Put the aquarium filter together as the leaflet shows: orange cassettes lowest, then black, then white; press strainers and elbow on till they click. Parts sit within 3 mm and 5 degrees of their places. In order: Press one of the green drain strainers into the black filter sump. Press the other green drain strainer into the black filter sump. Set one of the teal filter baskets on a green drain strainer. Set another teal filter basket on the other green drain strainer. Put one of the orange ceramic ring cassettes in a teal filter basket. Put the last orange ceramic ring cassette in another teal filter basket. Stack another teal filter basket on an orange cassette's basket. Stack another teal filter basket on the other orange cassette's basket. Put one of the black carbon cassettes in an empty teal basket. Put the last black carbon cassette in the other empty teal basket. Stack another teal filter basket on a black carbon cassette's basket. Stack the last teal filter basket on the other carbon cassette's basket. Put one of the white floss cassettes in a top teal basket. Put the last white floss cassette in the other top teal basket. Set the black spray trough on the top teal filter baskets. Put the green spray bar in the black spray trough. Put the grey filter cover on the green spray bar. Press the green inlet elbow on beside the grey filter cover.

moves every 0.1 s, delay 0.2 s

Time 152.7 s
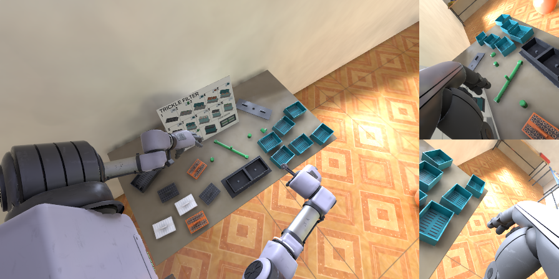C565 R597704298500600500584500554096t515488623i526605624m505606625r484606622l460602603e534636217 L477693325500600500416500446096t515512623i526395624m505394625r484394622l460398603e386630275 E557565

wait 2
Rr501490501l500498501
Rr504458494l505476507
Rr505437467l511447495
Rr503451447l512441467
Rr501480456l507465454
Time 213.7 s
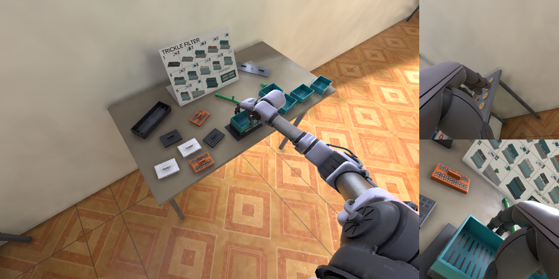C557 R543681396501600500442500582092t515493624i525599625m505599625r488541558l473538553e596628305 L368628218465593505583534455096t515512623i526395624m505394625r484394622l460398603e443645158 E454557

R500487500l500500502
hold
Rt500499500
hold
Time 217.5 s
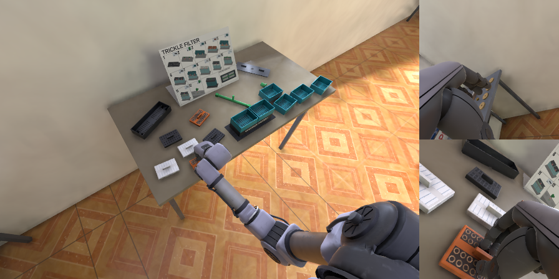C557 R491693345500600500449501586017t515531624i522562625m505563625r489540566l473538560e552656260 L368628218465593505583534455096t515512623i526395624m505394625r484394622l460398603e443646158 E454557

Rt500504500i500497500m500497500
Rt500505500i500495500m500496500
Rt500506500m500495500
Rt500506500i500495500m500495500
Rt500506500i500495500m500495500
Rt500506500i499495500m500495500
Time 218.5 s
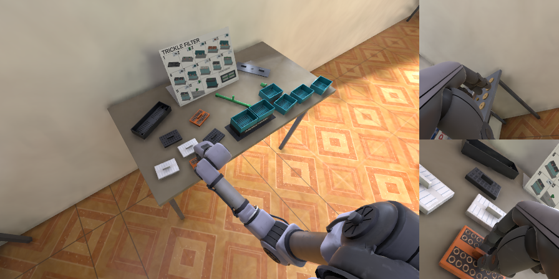C557 R491693345500600500449501586003t515537626i521556626m505556626r489540566l473538560e552656260 L368628218465593505583534455096t515512623i526395624m505394625r484394622l460398603e443646158 E454557

R500498500t505534481r500500497l500500498
R500492499i498480491r500500497l500500498
R500483500m500483491r500500497l500500498
R500473501t506534482r500500497l500500498
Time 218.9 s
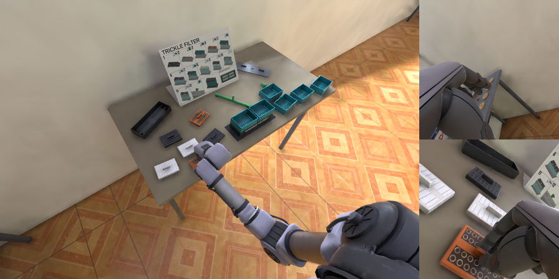C557 R491693345500600499449501586000t514540624i521555625m505555625r489540563l473538557e552656260 L368628218465593505583534455096t515512623i526395624m505394625r484394622l460398603e443645158 E454557

R500464501
R500458500r500501497l500501498
R500457500
R499461500
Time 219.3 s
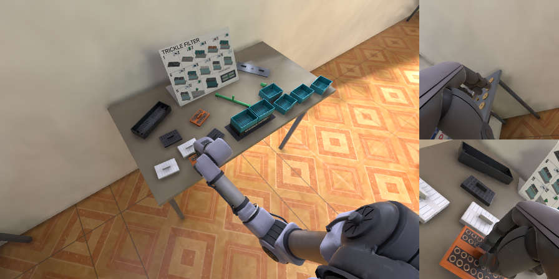C557 R492683345500600500449500586000t514540624i521555625m505555625r489540559l473538554e551655262 L368628218465593505583534455096t515512623i526395624m505394625r484394622l460398603e443645158 E454557

R500468500r500501499l500501498
R500478500
R500487500
Rr500501499l500501499
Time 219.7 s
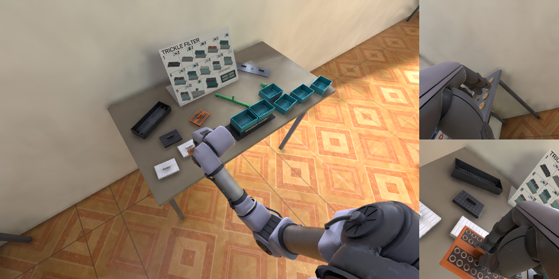C557 R492667345500600500449500586000t514540624i521555625m505555625r488541557l473539552e547654265 L368628218465593505583534455096t515512623i526395624m505394625r484394622l460398603e443645158 E454557

hold
hold
B501497498
B505488494
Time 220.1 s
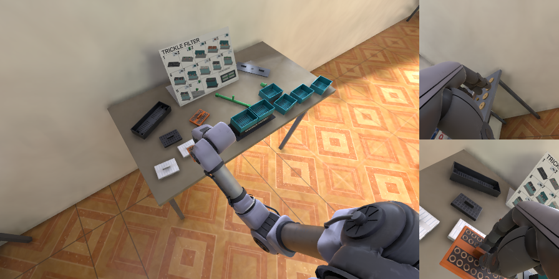C557 R492664345500600500449501586000t514540624i521555625m505555625r488543556l472540551e545654267 L368628218465593505583534455096t515512623i526395624m505394625r484394622l460398603e443646158 E454557

B510475487
B514461480
B518451474
B520444471
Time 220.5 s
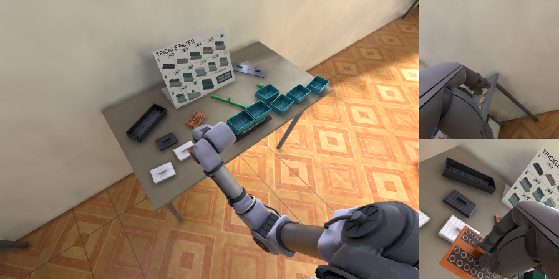C557 R491664344500600499449501586000t514540624i521555625m505555625r488543556l472540551e544654265 L368627218464593505583534455096t515512623i526395624m505394625r484394622l460398603e443645155 E454557

B522440469
B522439468
B521443470
B518451474
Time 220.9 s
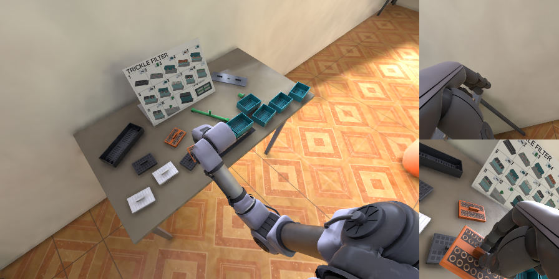C557 R491664344500600500449501586000t514540624i521555625m505555625r488543556l472540551e543654264 L368628218465593505583534455096t515512623i526395624m505394625r484394622l460398603e442645154 E454557

B514461479
B510472485
B505486492
hold
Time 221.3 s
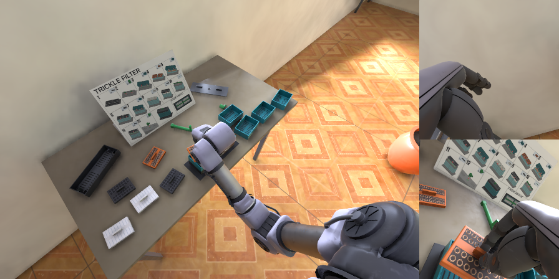C557 R492664345500600500449501586000t514540624i521555625m505555625r488543556l472540551e546654267 L368628218465593505583534455096t515512623i526395624m505394625r484394622l460398603e443646158 E454557

Rt507534482
hold
hold
hold
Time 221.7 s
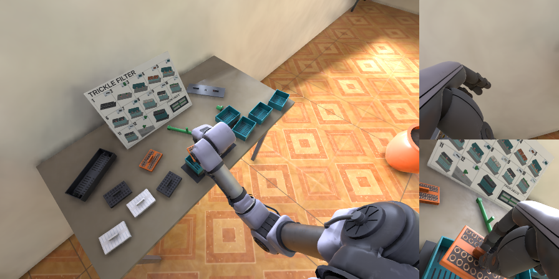C557 R491664344500600499449501586000t515540624i521555625m505555625r488543556l472540551e546654267 L368627218464593505583534455096t515512623i526395624m505394625r484394622l460398603e443645158 E454557

hold
R501500500
R505500505500498500500
R512500512500496500500
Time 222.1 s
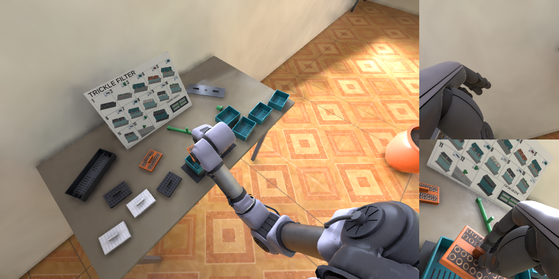C557 R492664345500600499449501586000t515540624i521555625m505554625r488543556l472540551e545654267 L368628218465593505583534455096t515512623i526395624m505394625r484394622l460398603e443645158 E454557

R521501522500493501500
R528502528500490502500
R532503531499488502500
R531505529499488502500
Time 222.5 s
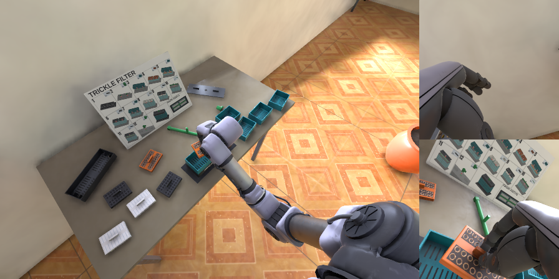C557 R497664351500600499442500582000t515540624i521555625m505554625r488543556l472540551e555653274 L368627218465593505583534455096t515512623i526395624m505394625r484394622l460398603e443645158 E454557

R525509524499490502500
R519512518500492502500
R510512510500495502500
R504511504500497501500
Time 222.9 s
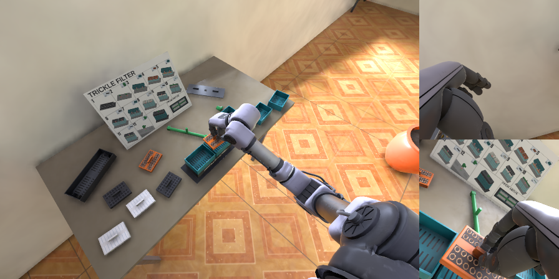C557 R509667362498600498430500572000t515540624i521555625m505554625r488543556l472540551e580645290 L368628218465593505583534455096t515512623i526395624m505394625r484394622l460398603e443645158 E454557

hold
hold
hold
R501502500501498500500
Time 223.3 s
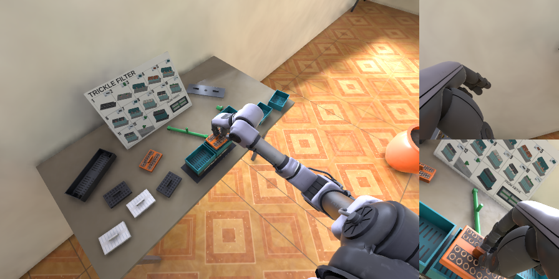C557 R511671364497600498428499569000t515540624i521555625m505554625r488543556l472540551e586642292 L368628218465593505583534455096t515512623i526395624m505394625r484394622l460398603e443645158 E454557

R501505500501496500500
R500505500500496500500
R500506500
R500510501500499500500
R500516500
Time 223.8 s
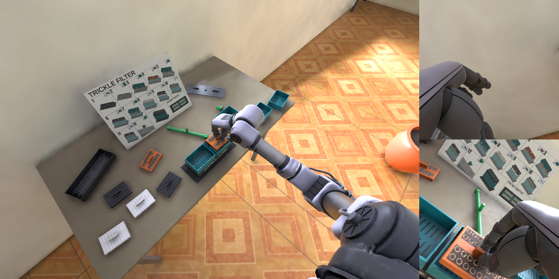C557 R511672364497600499425499566000t515540624i521555625m505554625r488543556l472540551e586642292 L368628218465593505583534455096t515512623i526395624m505394625r484394622l460398603e443645158 E454557

R500517500
R500515500
R500511500
R500508500i498479490
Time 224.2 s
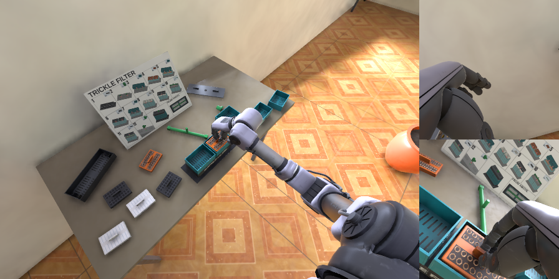C557 R511677364497600498424499565000t515540624i521555625m505554625r488543556l472540551e585644290 L368628218465593505583534455096t515512623i526395624m505394625r484394622l460398603e443645158 E454557

R500506499
R500505500
hold
R500501500
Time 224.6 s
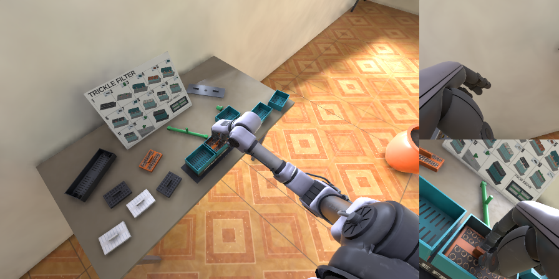C557 R511682364497600498424499565000t515540624i521555625m505554625r488543556l472540551e584645288 L368628218465593505583534455096t515512623i526395624m505394625r484394622l460398603e443646158 E454557

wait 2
Rt503518493i499489496m500492496
R500500500t500499500i500499500m500499500
Ri500501500m500501500
R500500500
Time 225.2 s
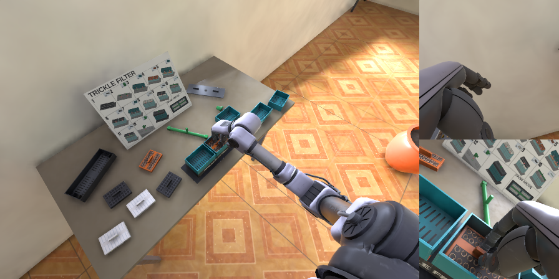C557 R511682364497600499424498565000t515540624i521555626m505554625r488543556l472540551e584645288 L368628218465593505583534455096t515512623i526395624m505394625r484394622l460398603e443646158 E454557

R500499500t500500499i500501500m500501500
Ri500501500m500501500
R500497500t500496500i500505500m500505500r500500501
R500495500t500492500i501507499m500507500r500498505l500499504
R500490500t500494500r500497506
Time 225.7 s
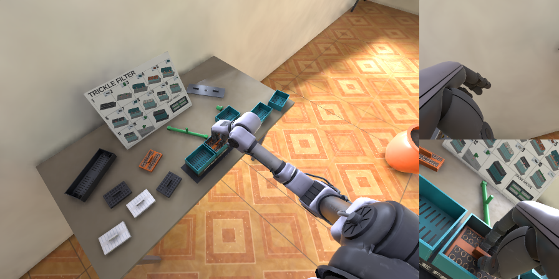C557 R511682364497600498424499565005t515537624i521557626m505556625r488543556l472540551e584645288 L368628218465593505583534455096t515512623i526395624m505394625r484394622l460398603e443645158 E454557

R498484500i500503500r500498506l500499504
R490478498500499500500r500500505l500499504
R479477496500498500500r500500504l500499504
R463485492500496500500l500499503
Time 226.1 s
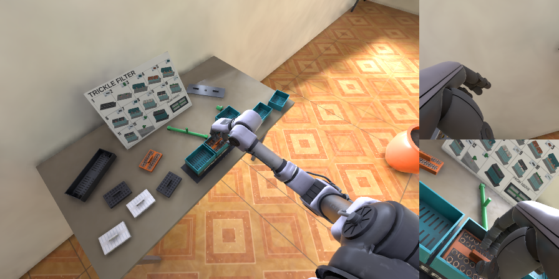C557 R511678364497600499424499565018t515530624i522564625m505563625r489540562l473539555e585644290 L368628218465593505583534455096t515512623i526395624m505394625r484394622l460398603e443645158 E454557

R450494489500494499500l500499502
R443500487500493499500
R443502488501494499500
R444505488501494499500
